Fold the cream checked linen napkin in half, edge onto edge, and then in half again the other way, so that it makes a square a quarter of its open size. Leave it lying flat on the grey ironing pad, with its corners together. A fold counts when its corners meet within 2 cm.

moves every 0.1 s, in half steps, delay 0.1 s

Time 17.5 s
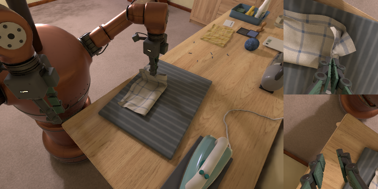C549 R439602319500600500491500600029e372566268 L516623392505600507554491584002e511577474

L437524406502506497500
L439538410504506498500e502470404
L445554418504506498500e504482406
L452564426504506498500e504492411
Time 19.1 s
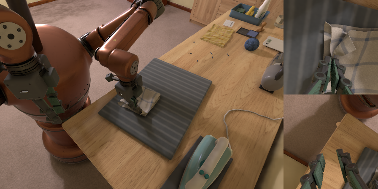C549 R439602319500600500491500600029e372566268 L495644360509599513560484578005e512567437

L493492492500500500540e504508488
L492486488500500500540e513520487
L492472488498498499540e518530487
L492458491498490499540e509514495
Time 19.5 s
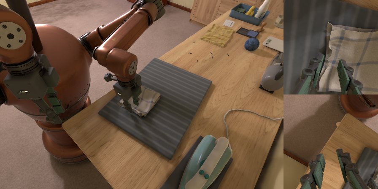C549 R439602319500600500491500600029e372566268 L494642358509599513560484578038e512568435

L492448494494466498540e503504500
L492448497490442497540e494490508
L493452499488426496540e492486514
L494454501487422497500e488480518
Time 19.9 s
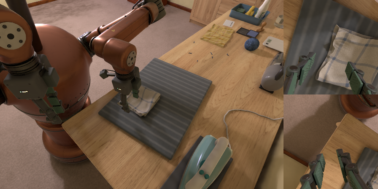C549 R439602319500600500491500600029e372566268 L492634357508599511539487591074e513570435

L494456501488420498500e488480518
L495462503488420498500e490482523
L495470503490420500500e489484520
L498474503490420500500e491486521
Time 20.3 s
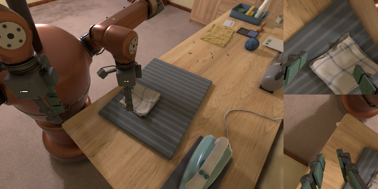C549 R439602319500600500491500600029e372566268 L492626357505600507489494599100e511567439

L498480503490420503500e491488524
L498484503490420503500e493490522
L499494504492420504500e495494522
L499498502493424502500
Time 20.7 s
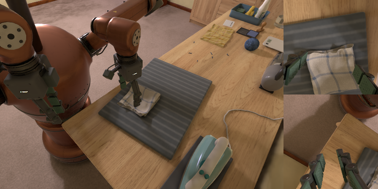C549 R439602319500600500491500600029e372566268 L491623358501600502442499581100e510564443

L500502503496448502500
hold
hold
hold
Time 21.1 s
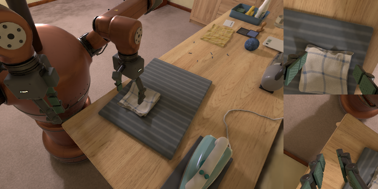C549 R439602319500600500491500600029e372566268 L491623358500600500421500561100e509563445

L504518501
L509538502
L513560503
L513570503e516524505
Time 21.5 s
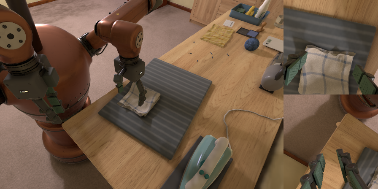C549 R439602319500600500491500600029e372566268 L492627358500600500421500561100e509564446

L509574502e517526504
L503574502e517524501
L499566502
L492556501
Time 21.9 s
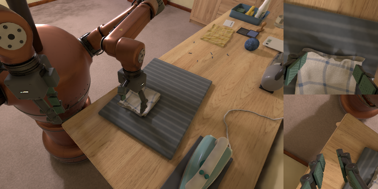C549 R439602319500600500491500600029e372566268 L494641358500600500421500561100e512568446

L487544500
L486532499
L488516498
L491504498
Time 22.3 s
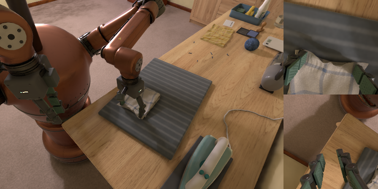C549 R439602319500600500491500600029e371566268 L492648358500600500421500561101e513569444

L494490498
L492468497
L484438495e490486500
L473414492e485478496
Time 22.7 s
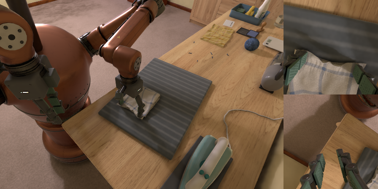C549 R439602319500600500491500600029e372566268 L491645358500600500421500561100e513568444

L462404487
L453404485
L450416486e462452480
L456434488e461454484
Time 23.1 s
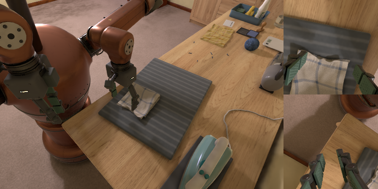C549 R439602319500600500491500600029e372566268 L484628356500600500421500561100e509563442

L473462492e473470492
L487484497
hold
hold
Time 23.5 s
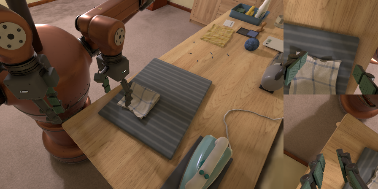C549 R439602319500600500491500600029e372566268 L479621354500600500421500561100e504557440

hold
hold
hold
hold
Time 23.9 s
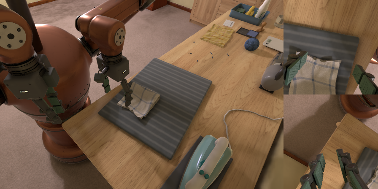C549 R439602319500600500491500600029e372566268 L479622354500600500421500561100e504557440

hold
hold
hold
hold
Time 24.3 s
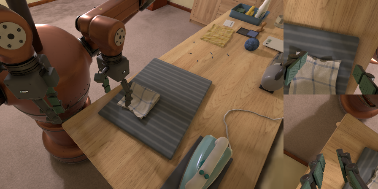C549 R439602319500600500491500600029e372566268 L479622354500600500421500561100e504557440

done
